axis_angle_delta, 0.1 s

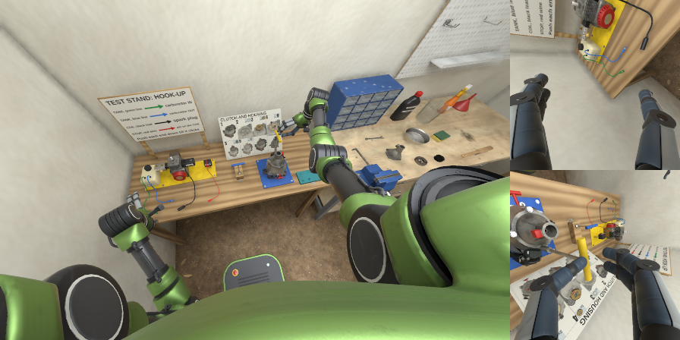R 699 -288 1171, -2 81 -59, -1 59 81, 22, tips 0 -20 145, 12 19 147, -12 19 147. L 425 384 1148, 69 33 -65, -58 -28 -76, 126, tips 0 75 145, 12 -74 147, -12 -74 147. Base. Head -12 58. Camera 102 -15 1833, 52 -11 -85, -21 -98 0

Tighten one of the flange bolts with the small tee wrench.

right position: 0.0 0.4 -2.3; rotation: -0.15 -0.14 0.98 1.2; gripper: 1.4; thumb: 0.0 0.5 0.0; index: 0.0 -0.5 0.0; middle: 0.0 -0.5 -0.1
left position: 0.0 0.0 0.0; rotation: -0.99 -0.15 -0.08 0.1
base: 0.0 0.0 0.0
